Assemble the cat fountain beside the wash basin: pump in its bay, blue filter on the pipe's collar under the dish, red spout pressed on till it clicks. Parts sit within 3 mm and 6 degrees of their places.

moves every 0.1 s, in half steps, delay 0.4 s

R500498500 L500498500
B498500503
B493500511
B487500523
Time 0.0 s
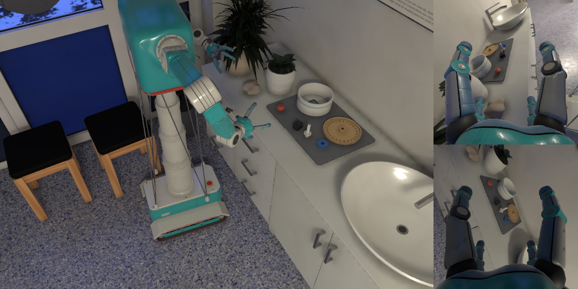C547 R529776542550538578586488451126t500427623i572500623m500572623r428500623e483688480 L503792677569529434442468425126t500573623i573500623m500427623r427500623e394773720

R494496499 B480500534
L494496499 B474500544
B468501555
R501498502 L498498501 B463501567
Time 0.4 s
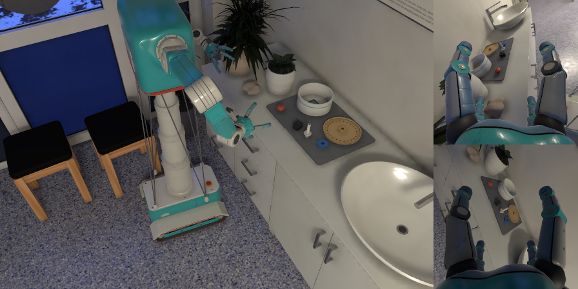C547 R529776542549538578587488451126t500427623i572500623m500572623r428500623e483688480 L502793678570529434442468425126t500573623i573500623m500427623r427500623e392773719

B459500578
B455500588
B453501594
L498498500 B451501601
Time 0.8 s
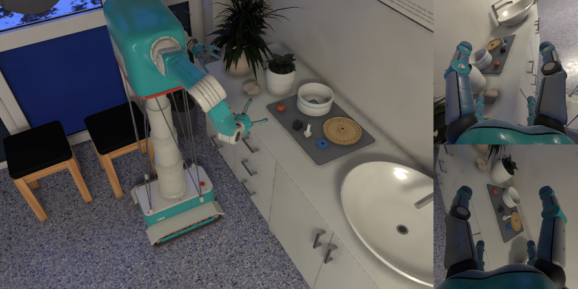C547 R525776549540538584592488462126t500427623i572500623m500572623r428500623e486688481 L482792680577529443452468418126t500573623i573500623m500427623r427500623e372773710

R501498502 L500498502500498500500 B450500607
B451500608
B453501604
B455501601
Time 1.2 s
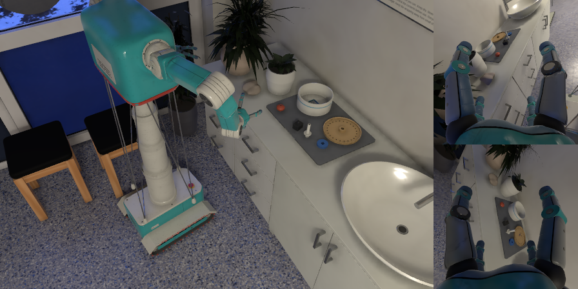C547 R519776559523538590597488480126t500427623i572500623m500572623r428500623e493689485 L452792680586529459468468411126t500573623i573500623m500427623r427500623e339773690

B459500596
B463500589
B468501579
R500498500 B474501569
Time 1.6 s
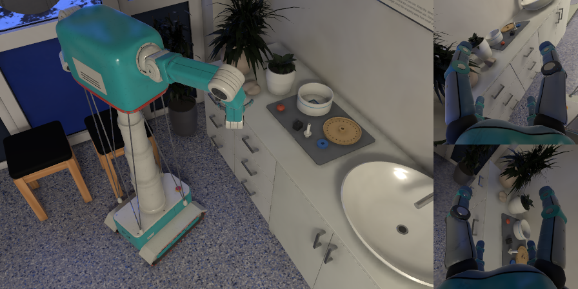C547 R510776573502538592599488502126t500427623i572500623m500572623r428500623e502689494 L417792675593529480490468406126t500573623i573500623m500427623r427500623e305773659

R500498500 L501500502 B480501559
B487501545
R502500499 L504498501500502500500 B494501528
L504498501 B498501512
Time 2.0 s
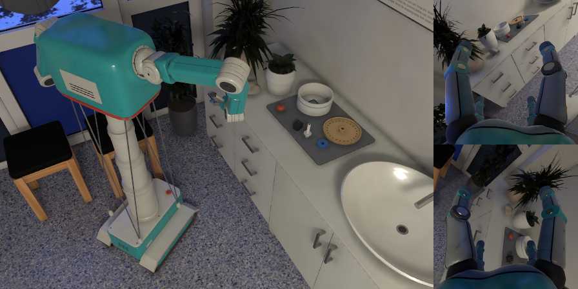C547 R501776582486538591597488520126t500427623i572500623m500572623r428500623e507689504 L392792666596529496506469405126t500573623i573500623m500427623r427500623e284773629

R502498500 B499500497
B500501486
B500501472
R499498496 L500496498 B500500460
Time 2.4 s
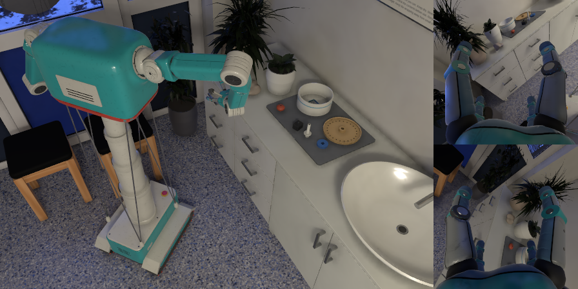C547 R498776589478538590595488528126t500427623i572500623m500572623r428500623e510689513 L382792664596529505514468406126t500573623i573500623m500427623r427500623e275773614

L502498499 B501499453
B501499446
L502498500 B501499440
R497496497 B501498435
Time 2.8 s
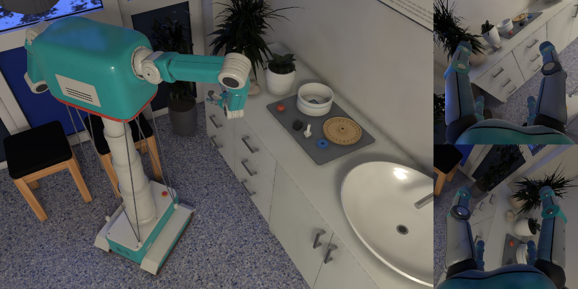C547 R498776583482538591596488524126t500427623i572500623m500572623r428500623e508688509 L386792663596529500510468406126t500573623i573500623m500427623r427500623e276773617

B501496431
B501495426
B501495421
R500498500 L500498500 B501494417
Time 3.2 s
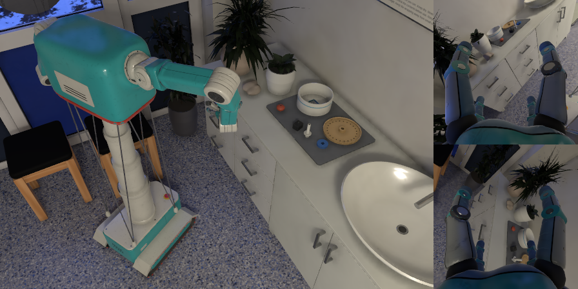C547 R499776564496538592599488509126t500427623i572500623m500572623r428500623e498688490 L400792660595529485495468405126t500573623i573500623m500427623r427500623e284773631

B501492416
B501490415
L502498499 B501489415
B500488418
